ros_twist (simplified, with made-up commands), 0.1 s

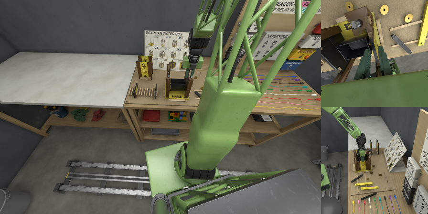R 536 -153 130, 0 0 -100, -31 -95 0, 21. Camera 12 176 599, 57 -15 -81, -25 -97 0

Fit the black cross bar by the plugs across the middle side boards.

twist: {linear: {x: 0.001, y: 0.000, z: 0.087}, angular: {x: 0.00, y: 0.00, z: 0.00}}
gripper: {position: 0.021}
